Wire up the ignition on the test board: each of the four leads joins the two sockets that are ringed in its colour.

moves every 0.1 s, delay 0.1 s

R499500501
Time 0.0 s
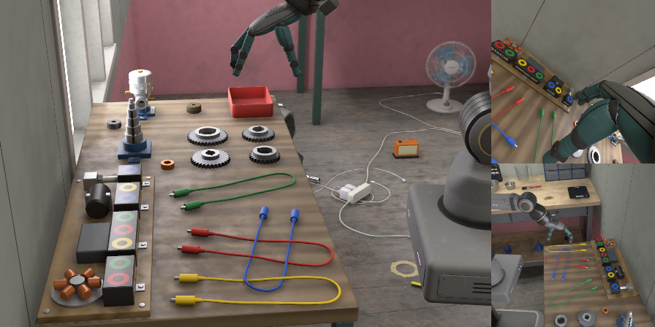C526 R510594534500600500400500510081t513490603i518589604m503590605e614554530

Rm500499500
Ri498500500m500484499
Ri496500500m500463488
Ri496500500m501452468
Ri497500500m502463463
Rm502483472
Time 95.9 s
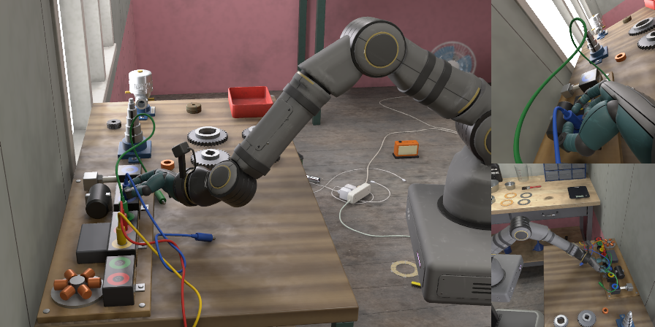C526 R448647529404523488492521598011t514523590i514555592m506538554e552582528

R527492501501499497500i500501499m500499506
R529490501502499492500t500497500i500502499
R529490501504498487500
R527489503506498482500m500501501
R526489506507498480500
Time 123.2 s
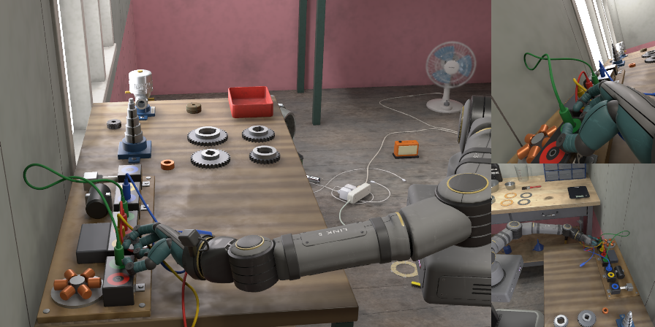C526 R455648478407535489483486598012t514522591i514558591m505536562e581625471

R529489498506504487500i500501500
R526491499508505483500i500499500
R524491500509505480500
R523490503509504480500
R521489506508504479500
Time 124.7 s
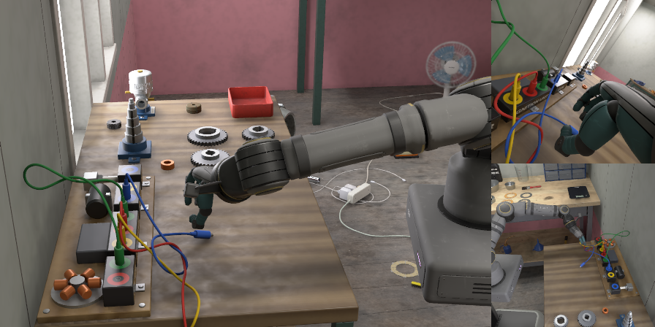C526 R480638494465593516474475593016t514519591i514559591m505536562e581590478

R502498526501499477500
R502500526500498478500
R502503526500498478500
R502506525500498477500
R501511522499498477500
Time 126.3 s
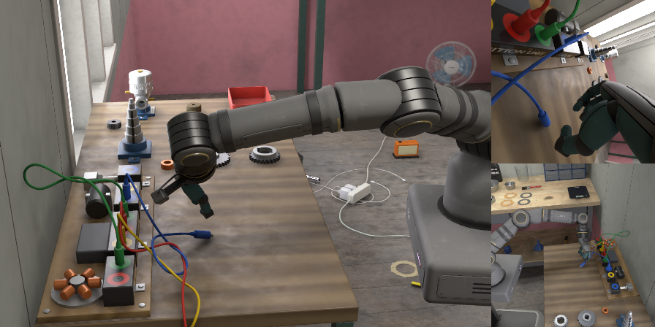C526 R483648513531594515457500590016t514519591i514559591m505536562e559593493

R502518502493492512500
R502519502492492513500
R502518501492492513500
R500517501495494510500
R499515500497496506500t500503500i500497500
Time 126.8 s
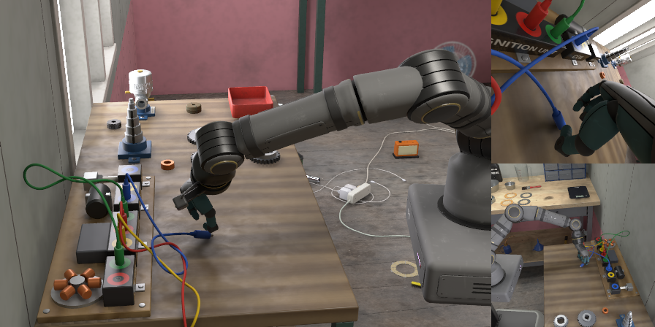C526 R483656513514599508448501585016t514519591i514559591m505536562e567585490

R498512500t500505500i500495500
R497509499499499501500
R498506500i500495500
Ri500495500
Rt500502500i500495500
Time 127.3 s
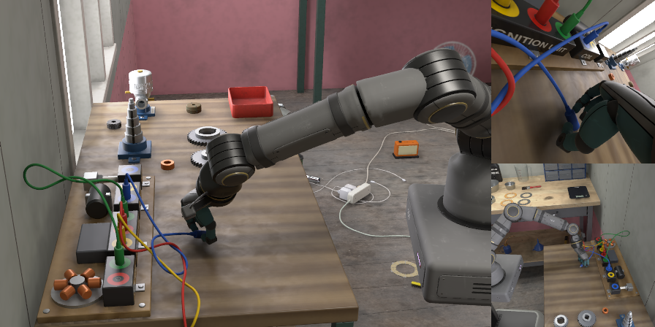C526 R482661512509599505445500583009t514524591i515554592m505536562e568586489

Ri501495500
Rt501503500i501495500
R500499501t500501500i500499500
Rt500502498i500497498
Rt501506497i501494496m500500498
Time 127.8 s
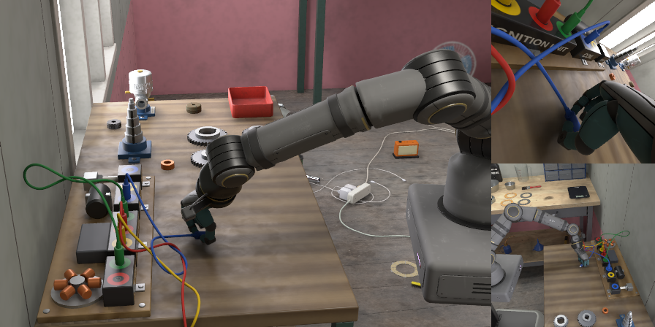C526 R482662512509599505445500583005t515526591i515549592m505536562e568586489

Rt501509495i502491494m500500497
Ri502492495
R500498501t501510496i502491495m500500497
R500491502t501509497m500500497
R499482503500500501500
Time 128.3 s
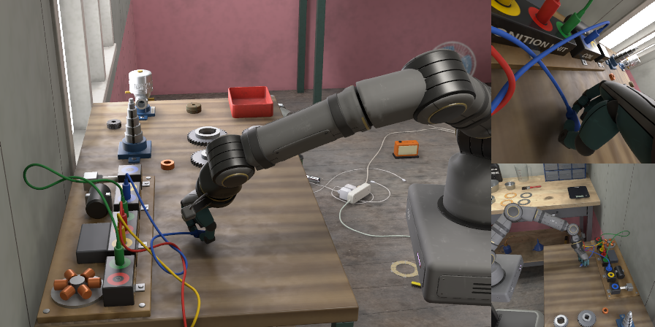C526 R482662512509599505445500583003t515527589i516548591m506536559e568586489

R497472505498501504500m500500497
R496466509497502507500
R494465513495504512500
R492466517493505516500i500490495m500501498
R489470521492506519500
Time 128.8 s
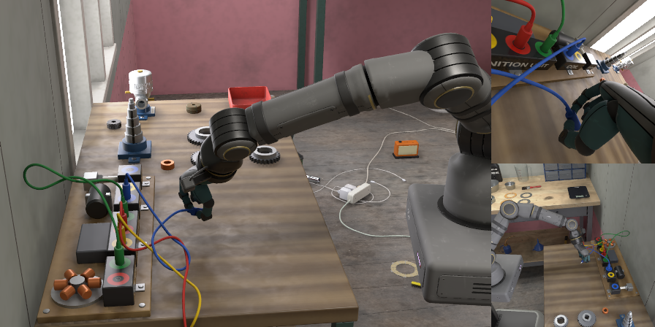C526 R481652514503600503446499584002t514527590i517548591m506536555e571580491

R487473524492506521500e512488504
R485477527492507521500
R484480528492507521500
R483483530492506521500
R483486532491506521500
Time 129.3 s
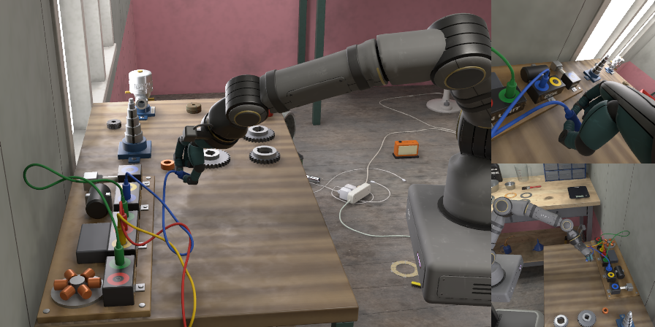C526 R474639524471595492456494590003t514527590i515548591m506537553e576574494

R482488533491506521500
R482491533491506521500
R481494533492507521500
R481497533492507521500
R480500533492506521500
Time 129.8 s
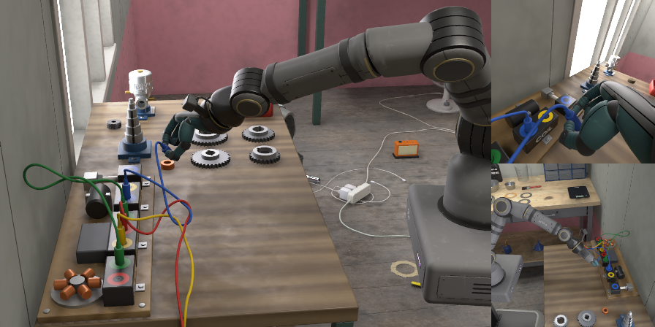C526 R465633538441579484466494594003t514527590i515548591m506537553e573573498

R479502532491506522500
R478506531491506521500
R477510529492506521500
R477514525492506519500
R478517520493505517500
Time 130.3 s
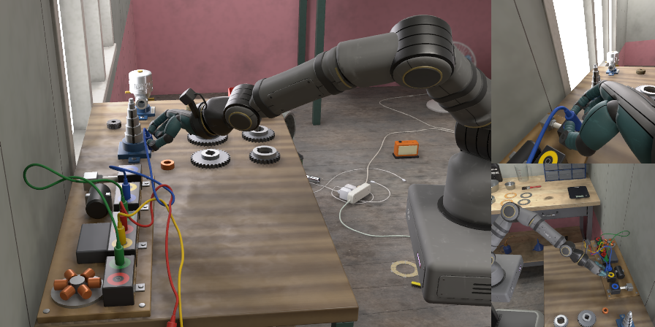C526 R455634551418554482477497597003t513527590i516548591m506537553e563578502

R482519514495504512500
R486518509
R492512504
R496505502t504510496m500501499
hold
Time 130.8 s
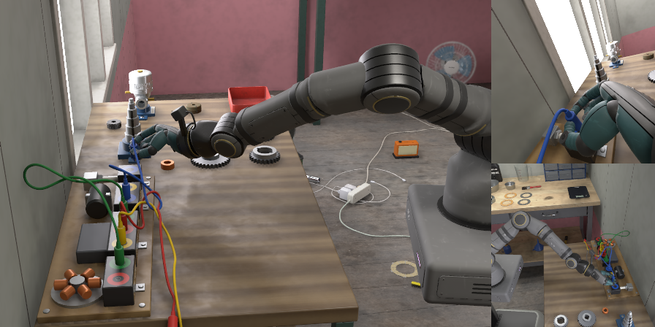C526 R447641557409539484482500598003t513526590i516547591m506537553e555588504

hold
hold
hold
hold
hold
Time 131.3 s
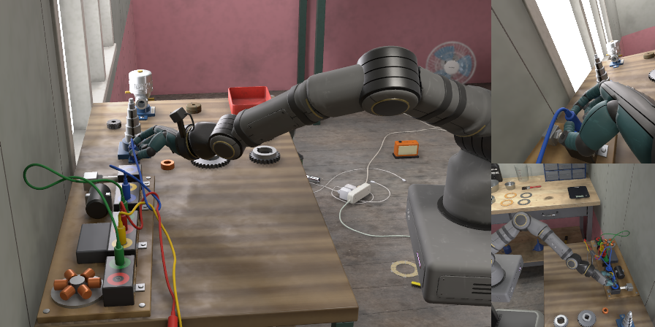C526 R446641557409539484482500598004t513526590i516547591m506538552e554589504

R499503501
R497506500
R496508501
R497507501
R497505502
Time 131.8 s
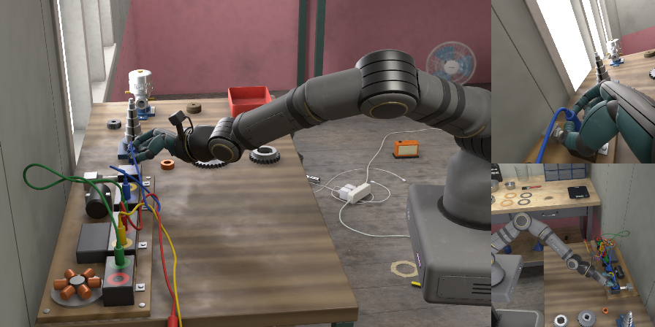C526 R446643557409539484482500598004t513526590i516547591m506538552e553590504

R498504503
R498504503498500500500
R498504503496500499500
R498505503493500498500
R499505503491500498500
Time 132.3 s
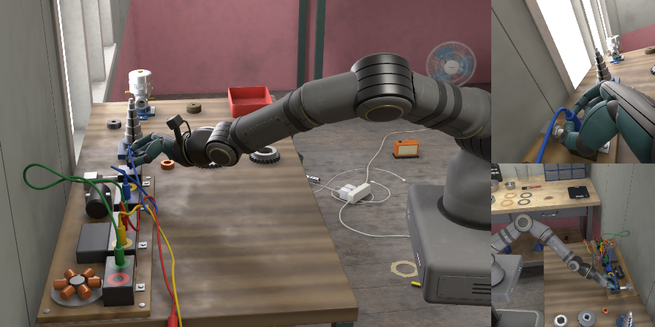C526 R445645557409539483482501598004t513526590i516547591m506538552e552592506

hold
R500502502496500499500
hold
R500502501
hold
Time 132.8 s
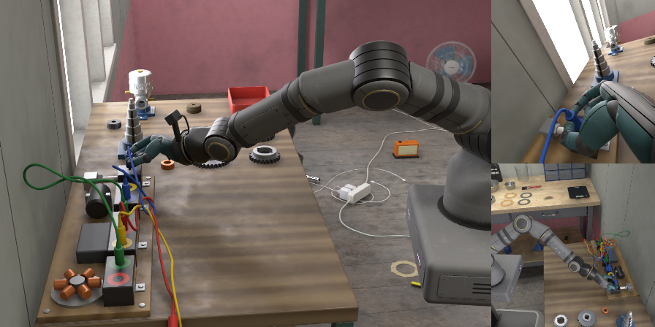C526 R444646558410539480482509598004t514526590i516547591m506538552e552589510

R500502501499500499500t505512494i502490494
R500502502495500498500t505517491i503485490
R500502502491500497500t505518490
R500502502491500497500t504519491i503484490
R500503500
